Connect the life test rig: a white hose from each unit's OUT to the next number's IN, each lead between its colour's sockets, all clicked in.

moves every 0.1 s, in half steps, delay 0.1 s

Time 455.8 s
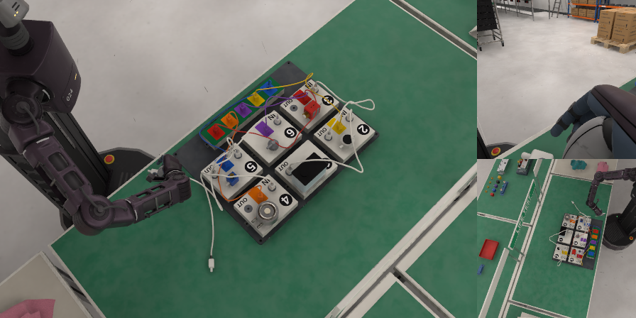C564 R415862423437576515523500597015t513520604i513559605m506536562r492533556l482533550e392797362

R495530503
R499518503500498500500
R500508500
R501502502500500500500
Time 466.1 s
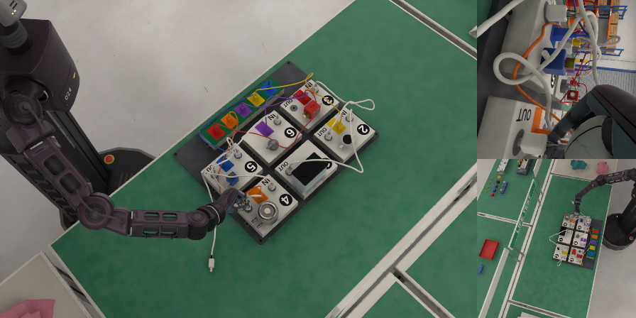C564 R487852388577564502505491600000t509533602i513548605m505538553r492534548l482534544e392804367

Rt506521490l500501499
Rt506519491i505476488r500501499
R501526494t506518492i505477489
R501522494t506517493i504478490e506496501
R503520493t506516493i504479490r500501500
R503518491t506515494i504479491
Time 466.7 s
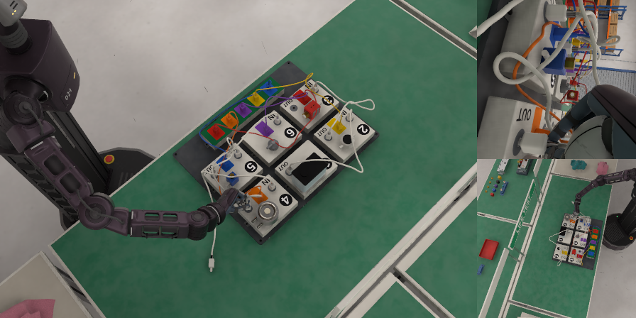C564 R487852388577564502504491600000t509534602i513548605m505538553r491536547l482535543e392804366

Rt505514494i504480491
Ri504479491
R501518497
R499520498
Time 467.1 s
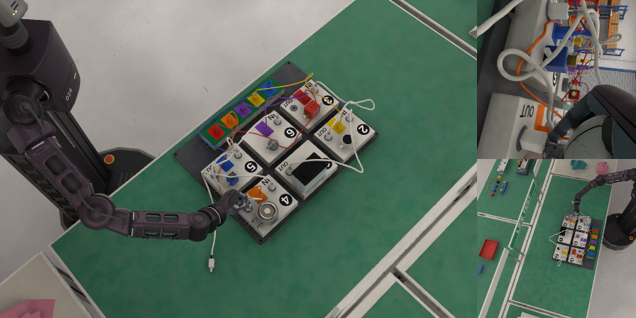C564 R487853387577564502504492600000t511534603i513549605m505538553r492536547l482535543e393803366

R497522499t503516493i504478490
R499524498
R499524498
hold
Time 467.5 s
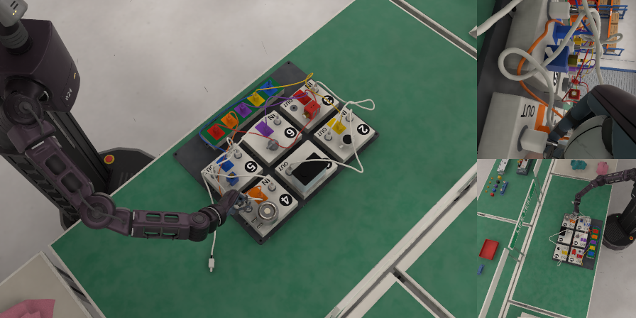C564 R487853387577564502505491600000t510534602i513549605m505538553r492536547l482535543e393804367

hold
R498512501t502508497i502489496
R496502505t500499500i500499500
R497496507t500498500i500502500
R496492505t500497500i500505500
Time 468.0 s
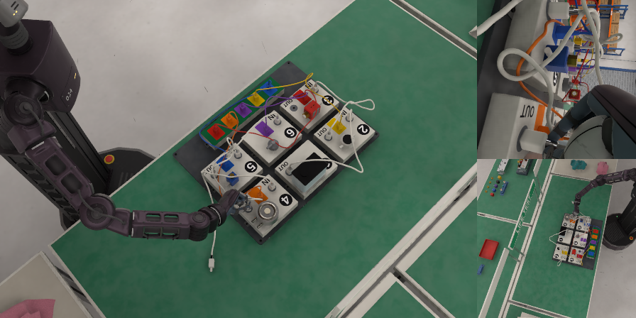C564 R487852387576565502505492600000t510532603i513549606m505538553r492536547l482535543e392803365

R483480504t500491500i499511499m500500502r500500501l500500501
R466466503t501488501i499510500m500500503r500500503l501497503
R448452501t502491501i500506500m500499504r500499503l500499504
R441440501500502500500m500499506r500498506l500499505
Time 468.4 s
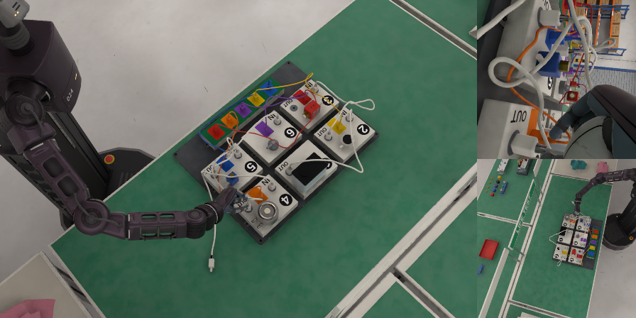C564 R484849387576565501505493600011t511524603i513558605m505538554r492536548l482535544e388801361

R455434494498516501500m500499506r500499503l500500504e450436444
R473430489497532502500m500500505r500500503l501499503
R484440487498536501500m500500502r500500502
R487464487500530500500m500500502
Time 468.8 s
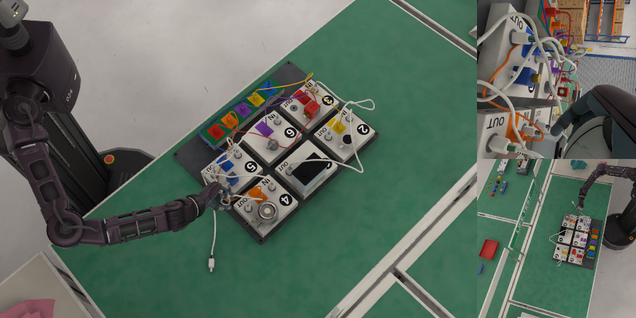C564 R474834384575565488520495598016t512520604i513560605m505537561r492535553l482533549e378783348

R489484488501526502500m500500501l500500501
R491490490501522502500r500499501
R492492488501524502500
R488494479498532501500
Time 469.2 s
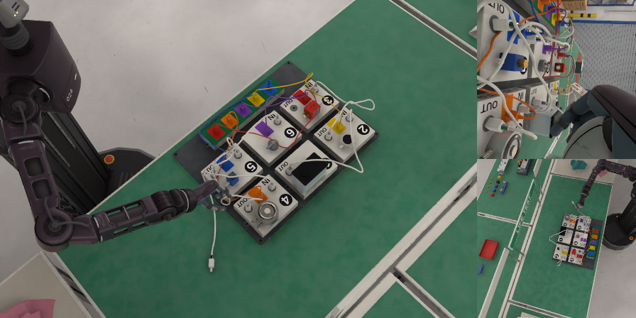C564 R472830381571566475538494592016t512520604i513560605m505536562r492534555l482533550e375781346

R483496463498546501500
R479498451498556501500
R479498447498558501500
R479500447497558502500
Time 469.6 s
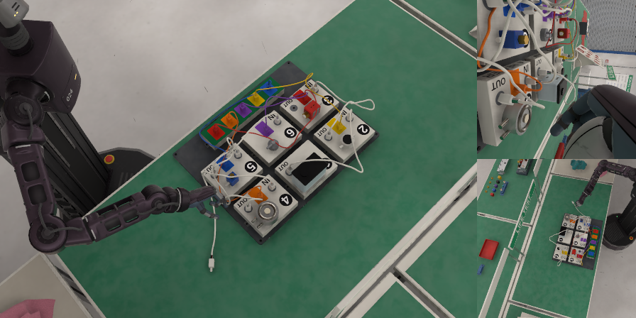C564 R469829373560567456563496578016t512520604i513560605m505536562r492534555l482533550e370787346

R480506449497558502500
R480532453498558501500
R481566455499556503500
R484594458499556503500
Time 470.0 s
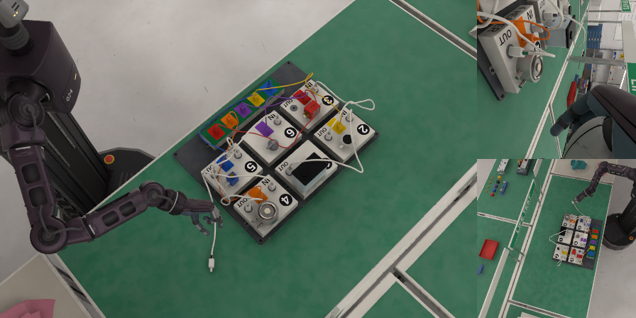C564 R463834359532567433592497540016t512520604i513560605m505536562r492534555l482533550e370796349

R488608465498554504500
R490602475498546504500
R495586486499534503500
R497558495501522502500
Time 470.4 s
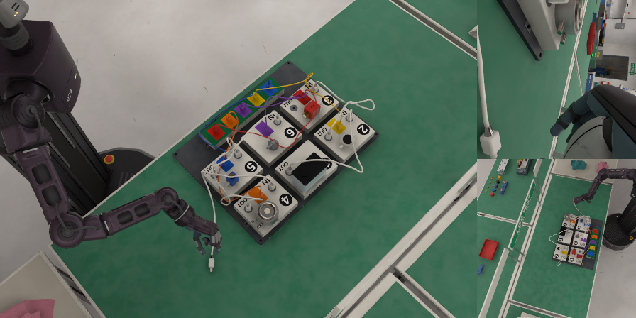C564 R460852352507567426600499508016t512520604i513560605m505536562r492534555l482533550e374806357

R498524501
hold
R499500503
hold
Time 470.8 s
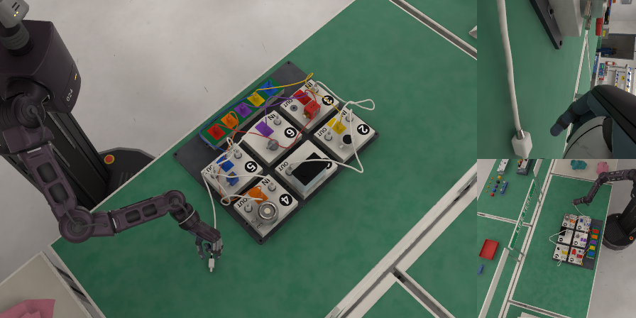C564 R460860351499567426600500498016t512520604i513560605m505536562r492534555l482533550e376810361

R499510498
R499526491501500502500
R501534490503502501500
R499532496
R498522501500500500500
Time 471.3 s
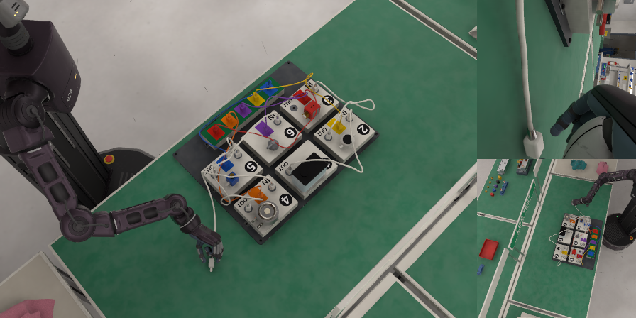C564 R460864349498568427600500498016t512520604i513560605m505536562r492534555l482533550e377812362

R499512503
hold
R498500501
hold
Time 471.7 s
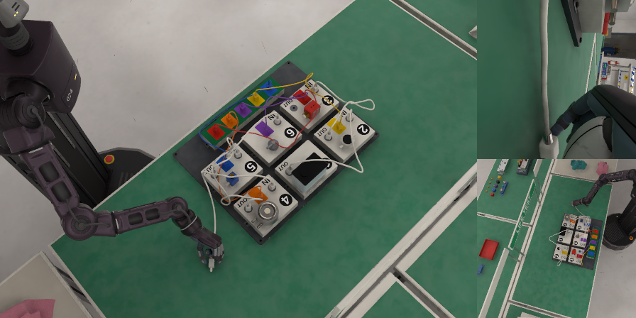C564 R460868349498568427600500498016t512520604i513560605m505536562r492534555l482533550e377813364

hold
Ri499499500
Rt500504500i499496500
hold
Ri500495500
Rt500503501i500495500
Rt500503501i500495500
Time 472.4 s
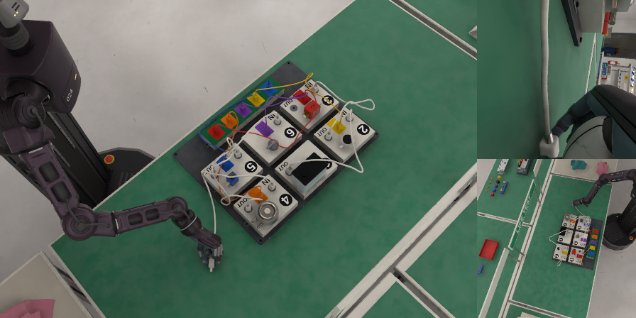C564 R460868349498568427600500498010t512523604i513555605m505536562r492534555l482533550e377813363

Rt500503500i500494500
Rt500505500i501494500
Rt500502499i500498499
Rt501507498i501494498m500500499l500500499
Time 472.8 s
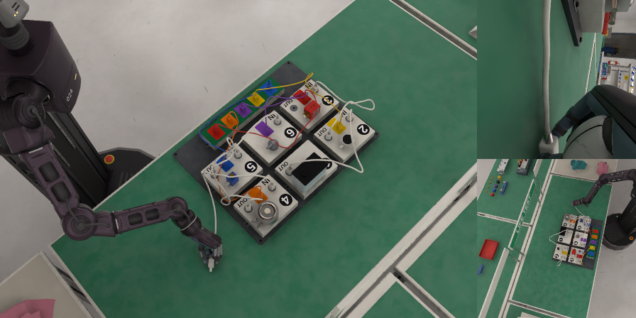C564 R460868349498568427600500498006t512525605i513551606m505536562r492534555l482533550e377813363

Rt501512496i502490496m500500497r500500498l501500498
Rt501514495i502487495
Rt501513496m500500497r500500497l501500498
Rm500500497l501500498
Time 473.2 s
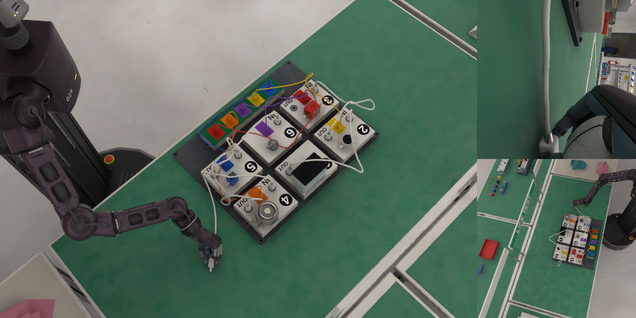C564 R460868349498568427600500498004t512527604i513550605m505537560r492534553l483533548e377813363

Rr500500498
Rm500500497r500500498l500500498
hold
Rm500500497r500500498l500500498
R498484501t502519493i503482493r500500498
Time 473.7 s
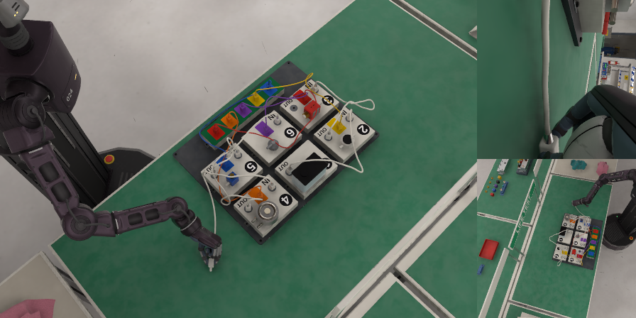C564 R460868349498568427600500498004t512527604i513550605m505537556r492533551l482533546e377813363

R499462503t503521493i504481492m500500498l500501498e498480482
R501436502506502498500t503521492m500501498r500501498e498468472
R502418499519506499500
R503404498535510498500i504480491l500501499
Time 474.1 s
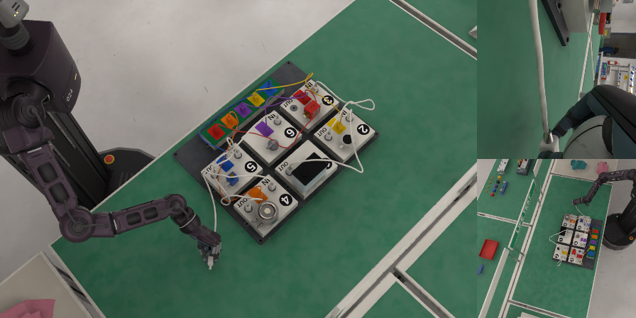C564 R460859349498571429600500497004t513527604i513550605m505537553r492534548l482534544e376807358

R503398498548514496500r499501499
R503396498556516494500
R503396498557518491500
R504396499557518488500
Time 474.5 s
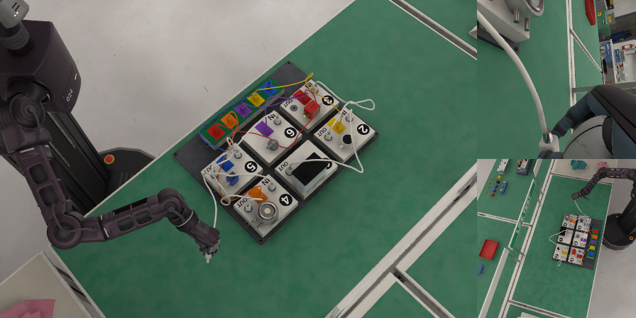C564 R461838349494591459599500487004t513527604i513550605m505538553r491535547l482534543e375797352

R506396498559518487500e495454479
R506400498556516486500r500501499l500501500e494446477
R506400498558516485500e494448480
R506402501556516484500e492456484
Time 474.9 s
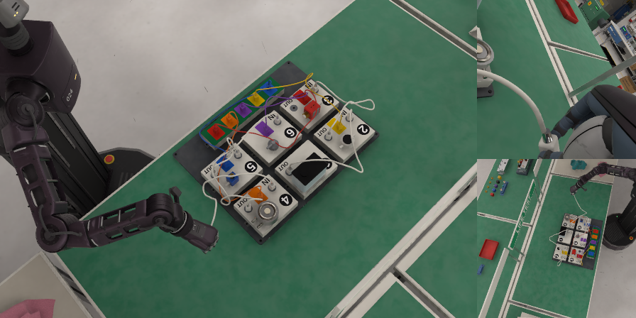C564 R462819350499600495597499475004t513527604i513550605m505538553r491535547l482535543e374789348

R506402501554516480500e492468488
R507402500553518479500e493480493
R508404502555518478500e494484494
R508410504552516477500
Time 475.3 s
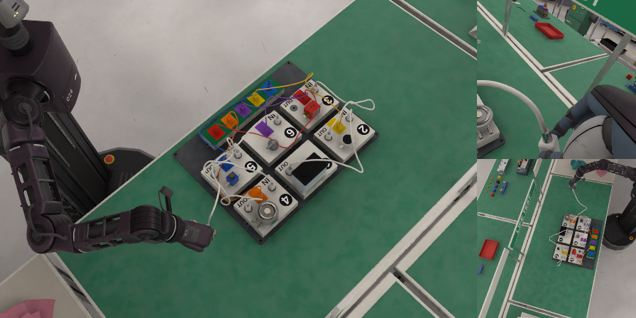C564 R464798351514593534593500463004t513527604i513550605m505538553r491536547l481535543e373782346

R508420504545514477500
R505444504530510484500
R502474503
hold
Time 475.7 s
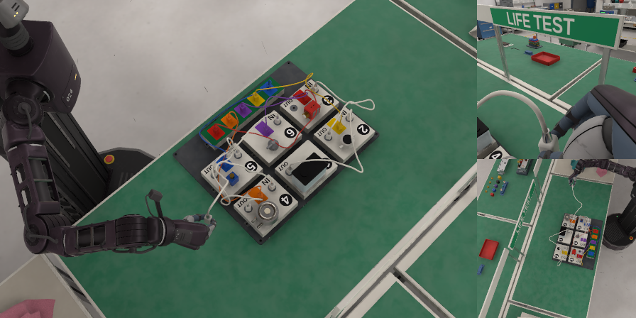C564 R466780352531573560589500454004t513527604i513550605m505538553r491536547l481535543e372780345

hold
hold
hold
hold
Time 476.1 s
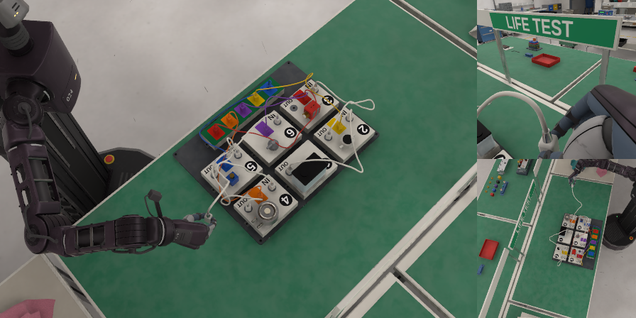C564 R466780352531573560589500454004t513527604i513550605m505538553r491536547l481535543e372780345

R498500504
hold
hold
hold
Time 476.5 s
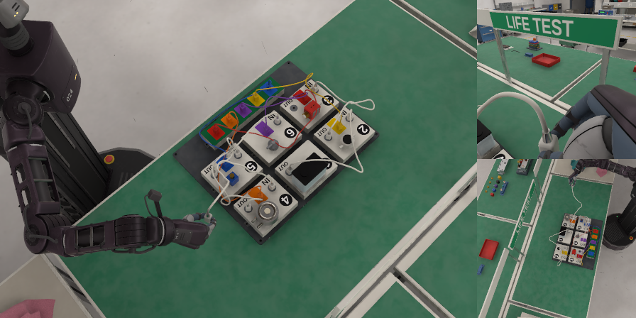C564 R466781352531574560589500454004t513527604i513550605m505538553r491536547l481535543e372780345

hold
hold
B501501499
B502505498
R501498504 B503510496
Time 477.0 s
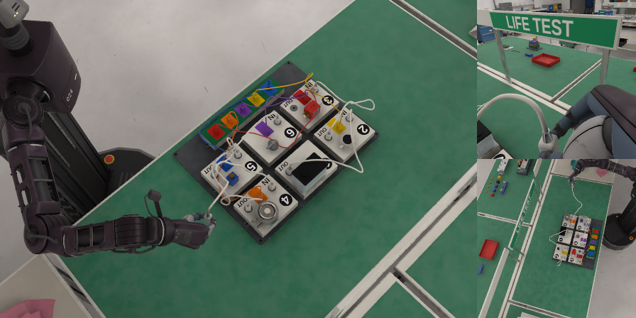C564 R466781352531573560589500454004t513527604i513550605m505538553r491536547l481535543e372780345

B504515493
B505520490
B507526488
B509530486
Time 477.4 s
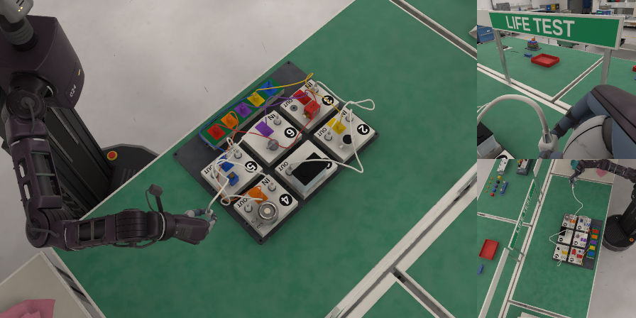C564 R467781356533573559587500452004t513527604i513550605m505538553r491536547l481535543e373780352

B511535484
B511539482
B513544479
B514547478
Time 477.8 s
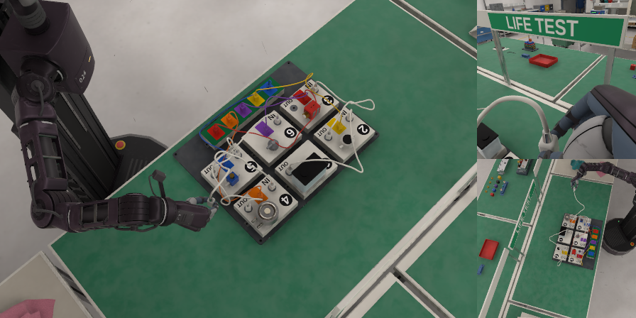C564 R468781364536573558585500447004t513528604i513550605m505538553r491536547l481535543e374780366

B516552476
B516555474
B517558472
B518561471
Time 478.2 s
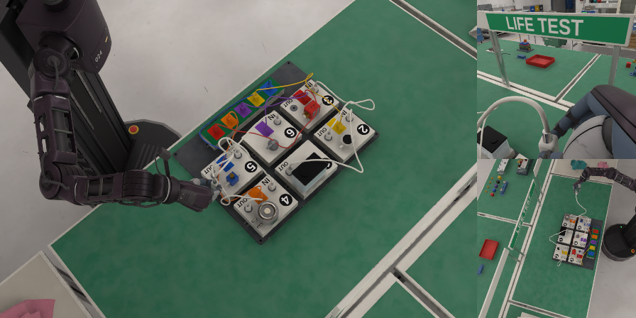C564 R470781375539573555581500442004t513528604i513550605m505538553r491536547l481535543e376780381

B520564470
B521566469
B521568468
B521570467
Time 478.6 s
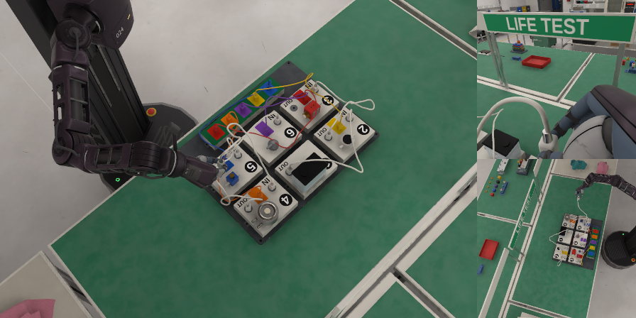C564 R474780389544573551576500435004t513528604i513550605m505538553r491536547l481535543e381780403

B521570467
B522571467
B523572466
B523572466
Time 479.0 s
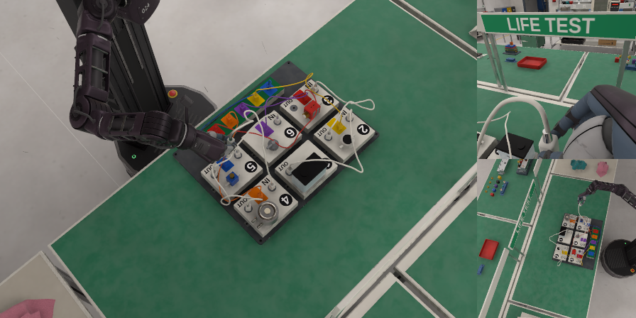C564 R481780406550573546568500427004t513528604i513550605m505538553r491536547l481535543e391780434

B522572466
B521571467
B521569468
B521568468
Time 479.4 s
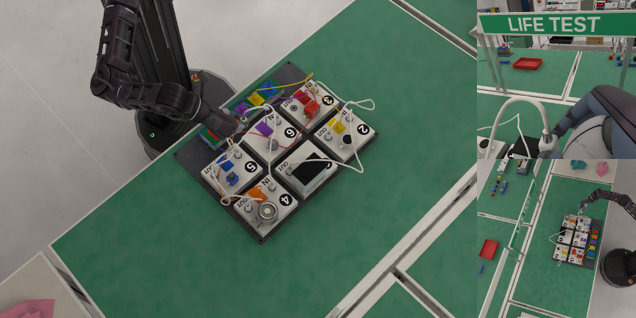C564 R489780421554574541560500420004t513528604i513550605m505538553r491536547l481535543e403780457

B521566469
B520565469
B518561471
B518559472
